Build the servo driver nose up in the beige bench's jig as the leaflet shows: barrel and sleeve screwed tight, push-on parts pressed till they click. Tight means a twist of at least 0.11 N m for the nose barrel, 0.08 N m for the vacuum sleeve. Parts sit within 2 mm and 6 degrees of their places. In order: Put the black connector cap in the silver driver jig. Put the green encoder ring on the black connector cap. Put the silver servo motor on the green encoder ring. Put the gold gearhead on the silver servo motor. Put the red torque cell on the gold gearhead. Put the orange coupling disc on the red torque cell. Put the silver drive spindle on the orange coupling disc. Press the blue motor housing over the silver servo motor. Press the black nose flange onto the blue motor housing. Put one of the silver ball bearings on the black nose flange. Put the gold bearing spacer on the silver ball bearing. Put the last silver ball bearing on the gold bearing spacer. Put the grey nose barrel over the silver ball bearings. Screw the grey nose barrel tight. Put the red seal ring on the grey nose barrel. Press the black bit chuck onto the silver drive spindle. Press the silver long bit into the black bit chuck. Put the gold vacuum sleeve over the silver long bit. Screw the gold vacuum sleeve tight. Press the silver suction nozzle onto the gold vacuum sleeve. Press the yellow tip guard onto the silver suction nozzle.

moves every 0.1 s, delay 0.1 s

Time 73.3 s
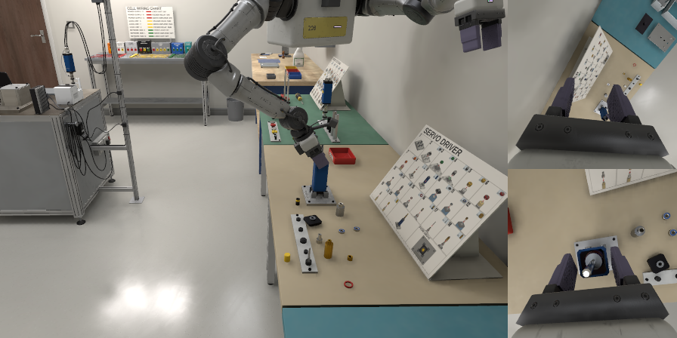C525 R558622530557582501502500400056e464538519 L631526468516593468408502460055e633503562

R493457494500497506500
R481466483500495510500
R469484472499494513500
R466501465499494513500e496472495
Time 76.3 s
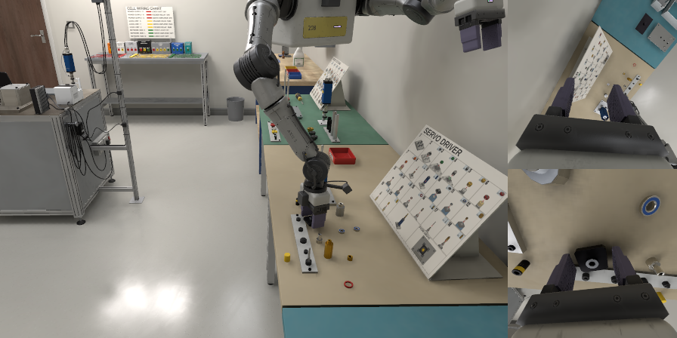C525 R546656488500600501534500406060e502544509 L631526468516593468408502460055e633503562

R500500500500500500473
hold
hold
hold
hold
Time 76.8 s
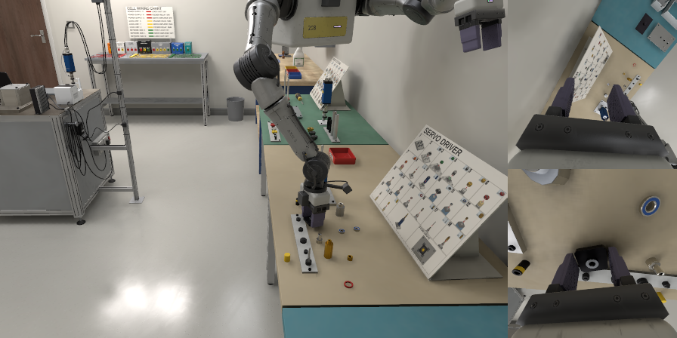C525 R546656488500600500534500406044e502544509 L631526468516593468408502460055e633503562

hold
hold
hold
R501491502
R501479505500501500500
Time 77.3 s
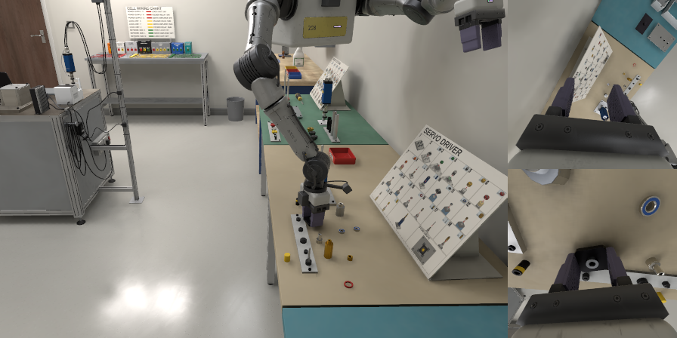C525 R546655489500600501534500406044e501543509 L631527468516593468408502460055e633503562

R502467511500504500500
R504457518500506500500e476474493
R506453521500506500500
R506453522500506500500
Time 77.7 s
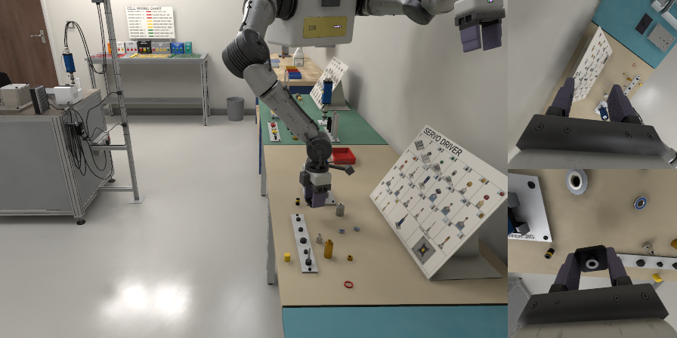C525 R548637496500600500527500404044e492532506 L631526468516593468408502460055e633503562

R506453522501507500500
R507453524501508500500
R507455526500508501500
R508457530500508501500e492482498
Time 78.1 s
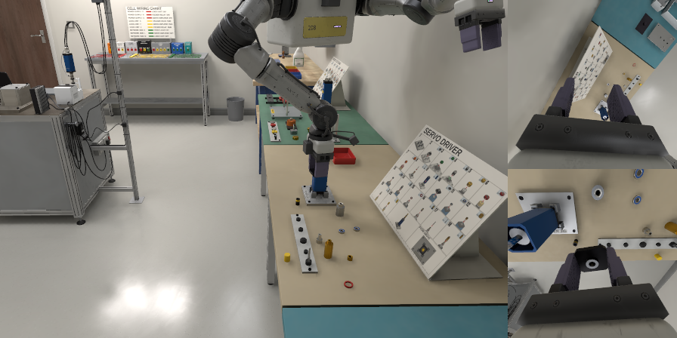C525 R550617506500600499516499401044e484522505 L631526468516593468408502460055e633503562

R509462535501507500500e497486498
R511469540501506500500e504491497
R511480542501506500500
R511491539500507500500
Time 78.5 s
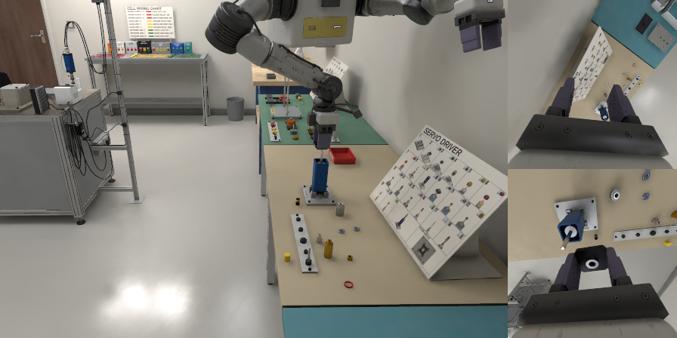C525 R555603523500600500506500400044e485518504 L631526468516593468408502460055e633503562

R507503527
R503509512501502500500
R500507504
R500502501500500500500
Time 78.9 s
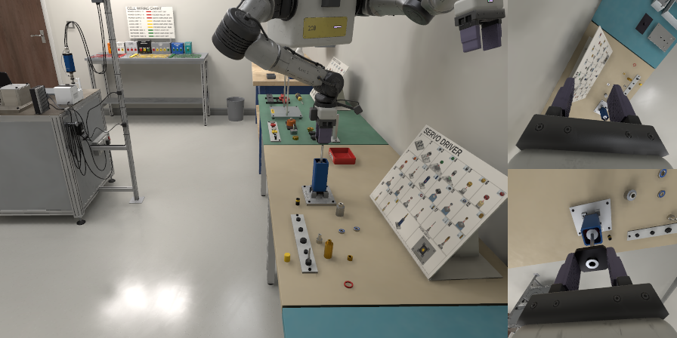C525 R556605530500600500502500400044e488522504 L631526468516593468408502460055e633503562

hold
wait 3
R500500499
hold
R500500499
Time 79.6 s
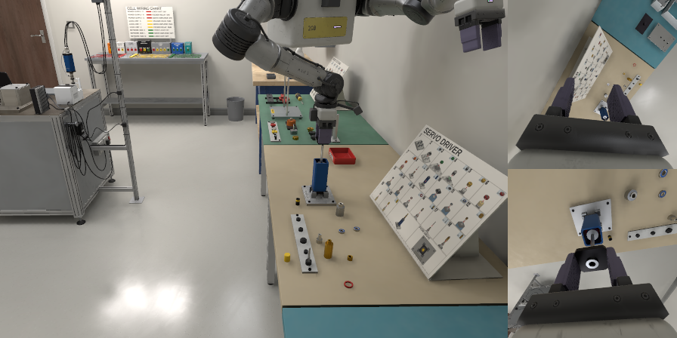C525 R557606530500600500502500400044e488522504 L631526468516593468408502460055e633503562

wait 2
R500503500
R500507499
R500512500
R500515500
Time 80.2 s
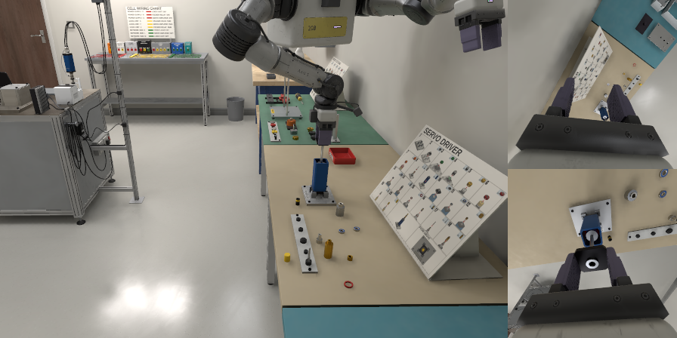C525 R556608530500600500502500400044e489524504 L631526468516593468408502460055e633503562

R500517500
R500519500
R500520500
R500520500
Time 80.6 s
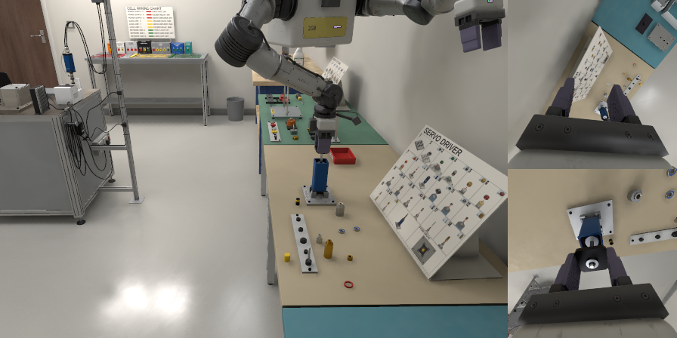C525 R557615530500600500502500400044e490527505 L631526468516593468408502460055e633503562

R500517500
R500514501
R500511500e505503500
R499509500
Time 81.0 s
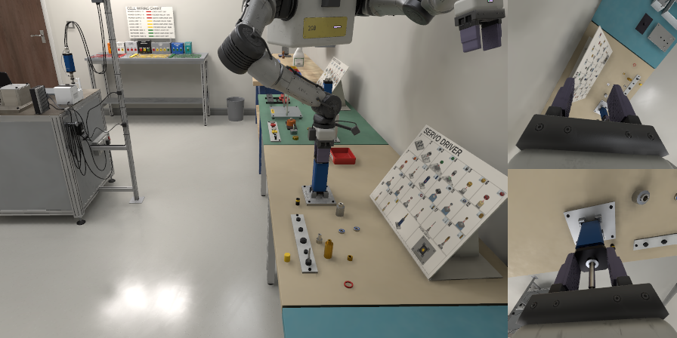C525 R557623530500600500502500400044e493532505 L631526468516593468408502460055e633503562

R499508501
R498510501
R498510501
hold
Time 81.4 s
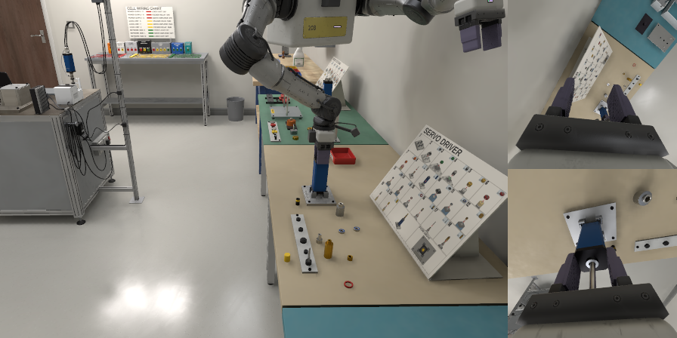C525 R557624530500600500502500400044e493532505 L631526468516593468408502460055e633503562

hold
R499505500
R499501500500500500512
hold
R500500499
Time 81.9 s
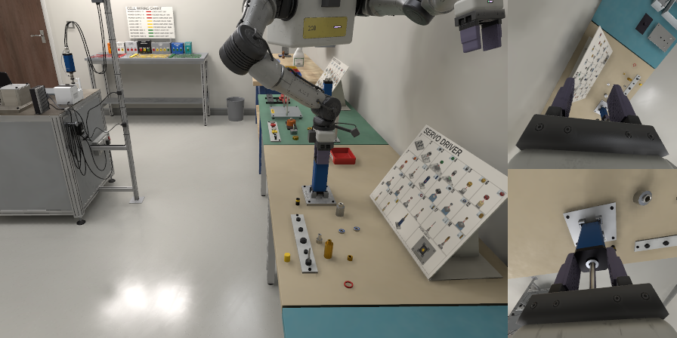C525 R557624530500600500502500400047e493532505 L631527468516593468408502460055e633503562

hold
hold
hold
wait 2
R500491500
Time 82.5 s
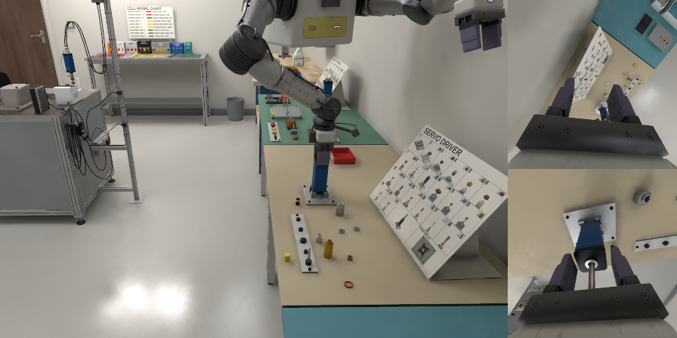C525 R557624530500600500502500400056e493532505 L631526468516593468408502460055e633503562

R500481500
R500467498
R501458494
R503465479
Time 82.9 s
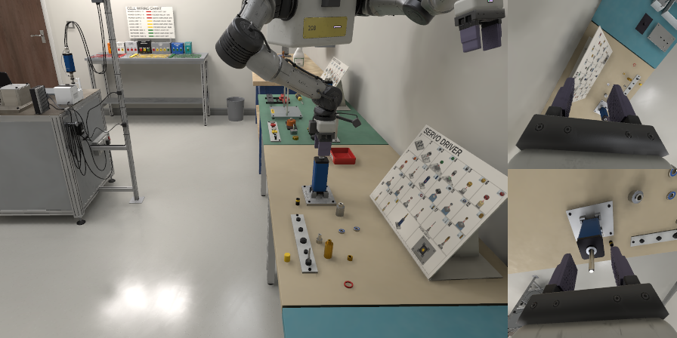C525 R557610529501600500502500400056e489525504 L631526468516593468408502460055e633503562

R506481464500500501478e498480496
R508497455e503486496
R508510453
R507521455
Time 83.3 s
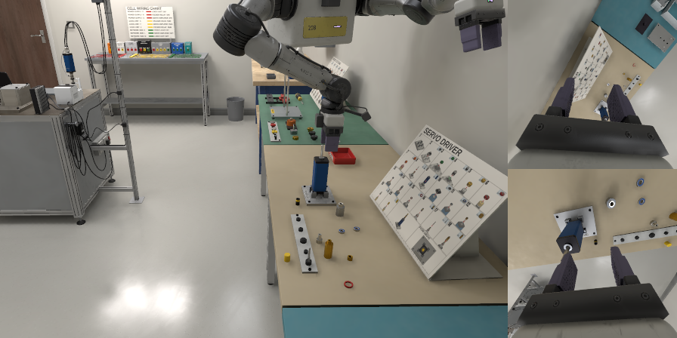C525 R560608511499600500502500400050e490520503 L631526468516593468408502460055e633503562

R508527458
R507532461
R506535464
R505538466
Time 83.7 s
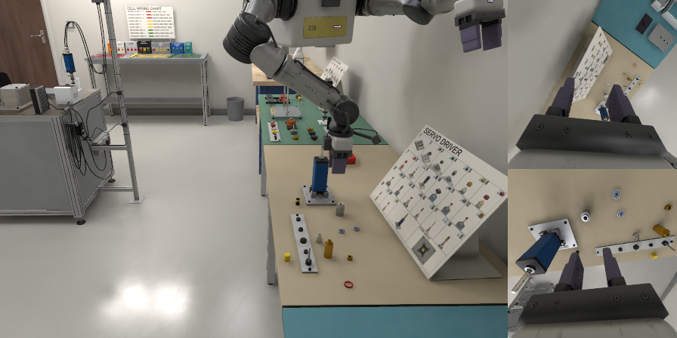C525 R563621493499600501502501400034e498527503 L631526468516593468408502460055e633503562

R505539468e526522504
R505541470
R505542473
R503542480
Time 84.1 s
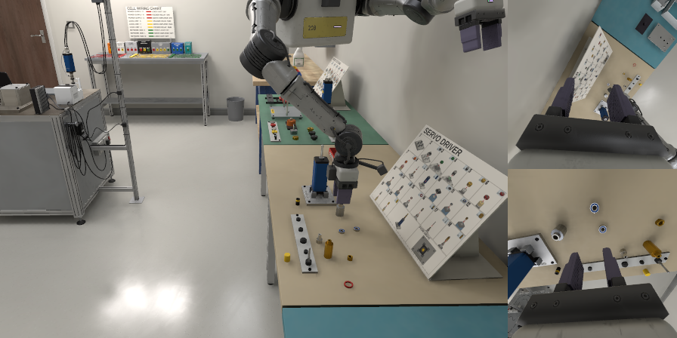C525 R565638480500600500502500400034e510538506 L631526468516593468408502460055e633503562

R502539487
R501529494
R500519499
R499509500
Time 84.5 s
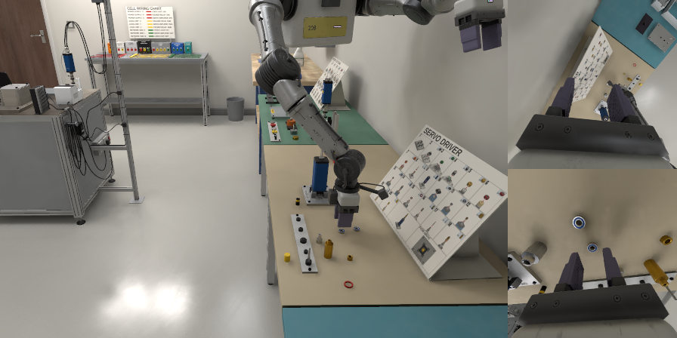C525 R566650476500600500502500400034e517548511 L631526468516593468408502460055e633503562

R500503501
hold
hold
R501503500
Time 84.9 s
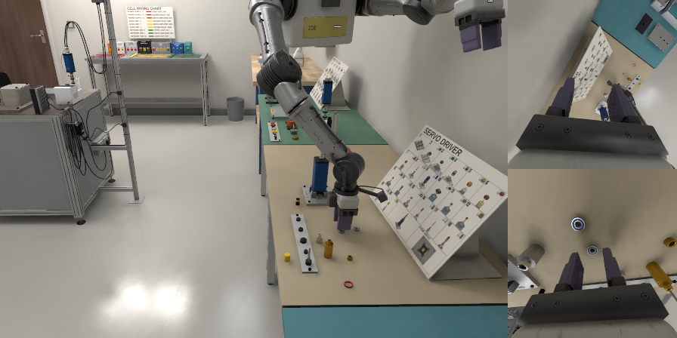C525 R565652476500600500502500400034e518550512 L631526468516593468408502460055e633503562

R501507499
R501511500
R501513501
R501511501
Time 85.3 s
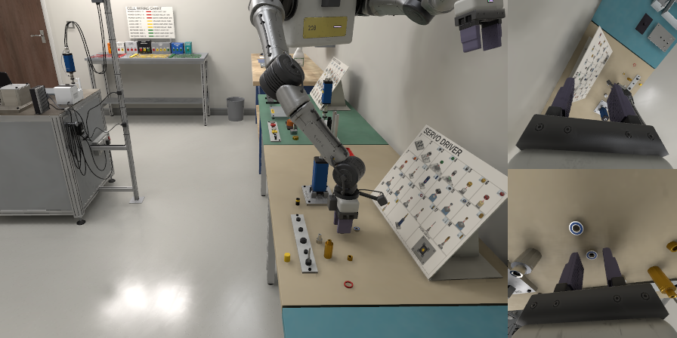C525 R566656476500600500502500400034e521554515 L631526468516593468408502460055e633503562

R500507500
hold
hold
R500500499500500500466
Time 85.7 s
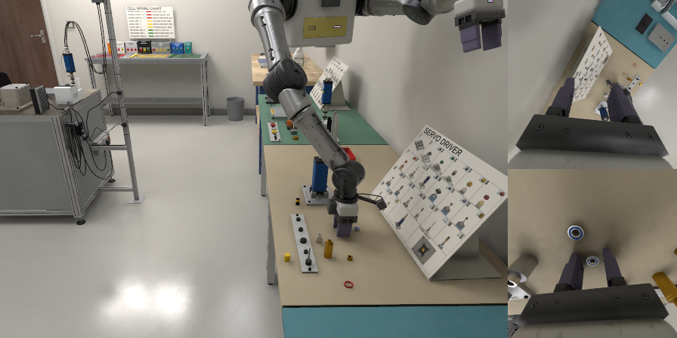C525 R566658476500600500502500400034e523555516 L631526468516593468408502460055e633503562

hold
hold
hold
hold
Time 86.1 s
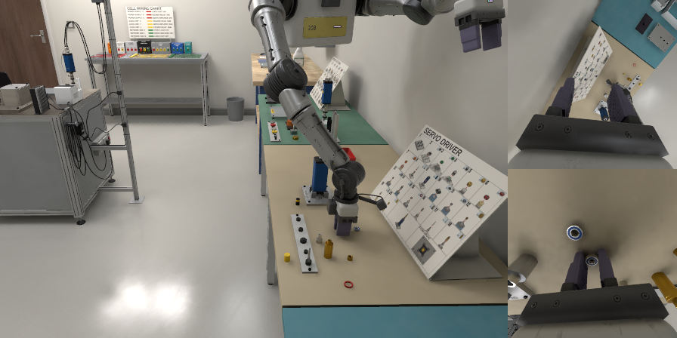C525 R566658476500600500502500400018e523555516 L631526468516593468408502460055e633503562

hold
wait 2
R500491500
R500480501e486480485
R498467504e477469479
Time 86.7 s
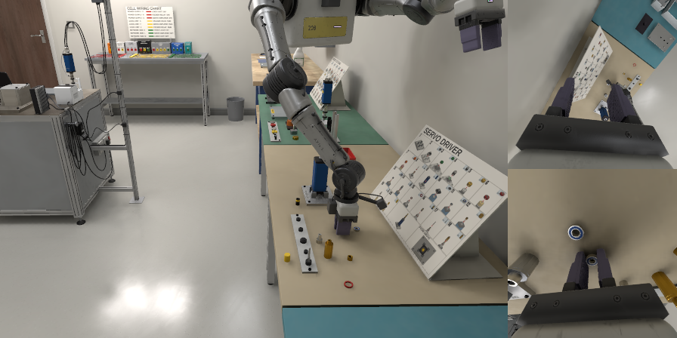C525 R566655476500600500502500400017e520551513 L631527469516593468408502460055e633503562

R498458511e470463478
R497456519e469463481
R496457526e470465486
R495460530e472469490
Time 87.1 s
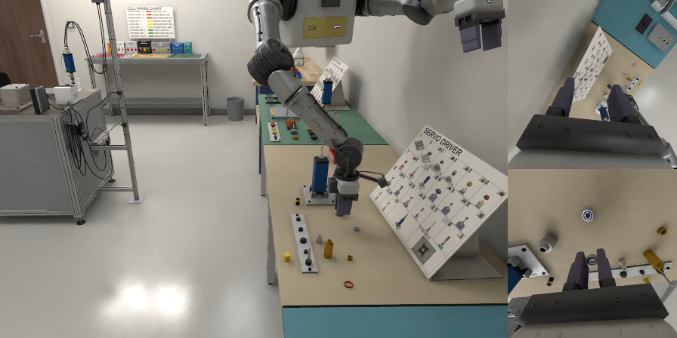C525 R565638482500600499502499400017e507535505 L631526468516593468408502460055e633503562

R495461532e474472493
R494462534e476476495
R494464535e478478497
R494468537
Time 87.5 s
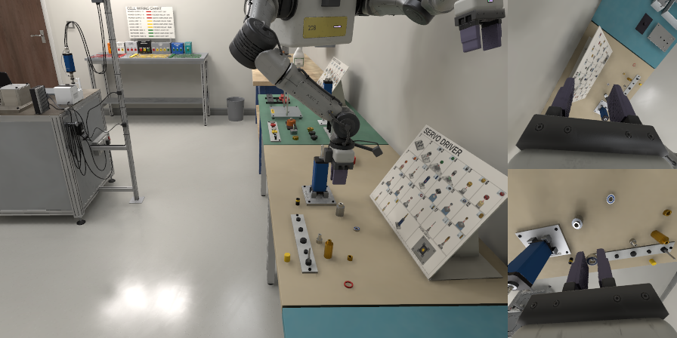C525 R562621496500600499502499400017e496524503 L631527468516593468408502460055e633503562

R493471540
R493477544
R493482546
R493488545e495499501
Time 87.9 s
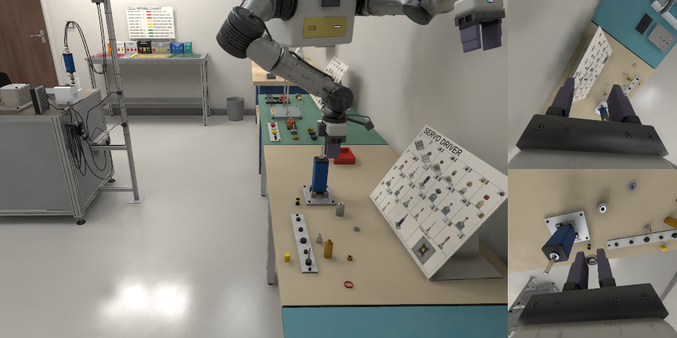C525 R559609514500600500502500400017e490521503 L631526468516593468408502460055e633503562

R493494539e499503501
R496500527e501506501
R498504516e502504500
R499503506e501502500
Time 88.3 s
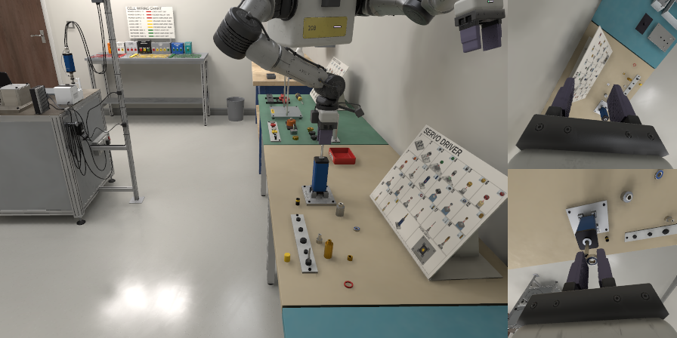C525 R557607529500600500502500400017e490522503 L631527468516593468408502460055e633503562

hold
R500500500
hold
hold
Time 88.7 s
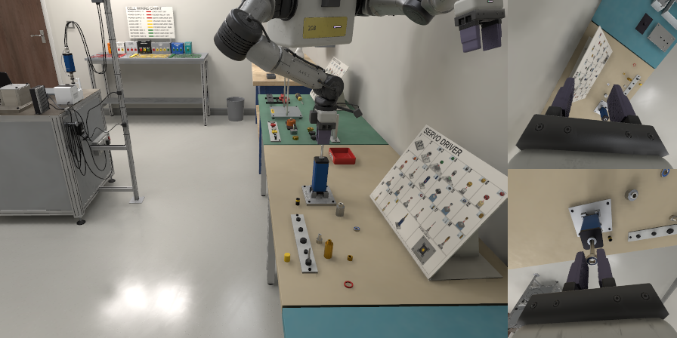C525 R557607530500600500502500400017e490522503 L631526468516593468408502460055e633503562

hold
R500503500
R500507500
R500512500
R500515500
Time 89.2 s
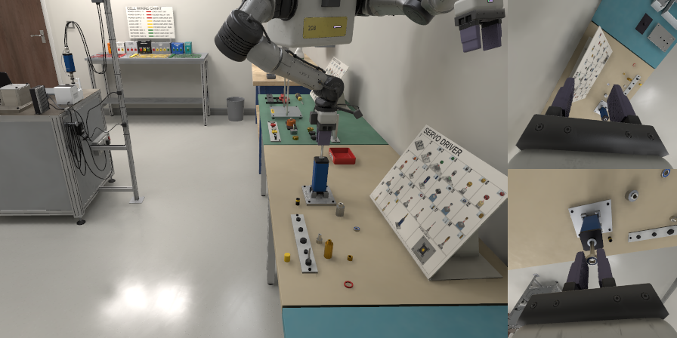C525 R557609530500600500502500400017e490524504 L631526468516593468408502460055e633503562

R500517500
R499518500
R499516500
R500513500
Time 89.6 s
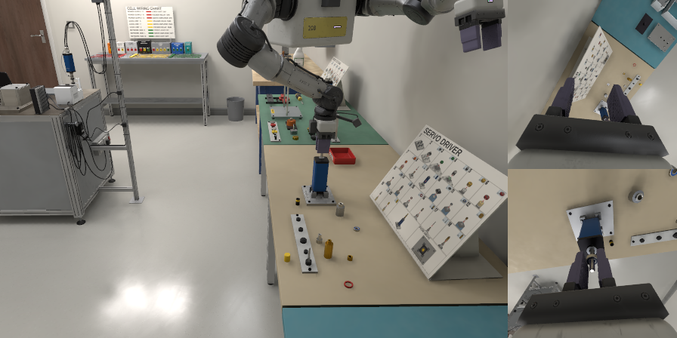C525 R557617530500600500502500400017e492529505 L631526468516593468408502460055e633503562

R501509500
R500505500
R499503500
hold
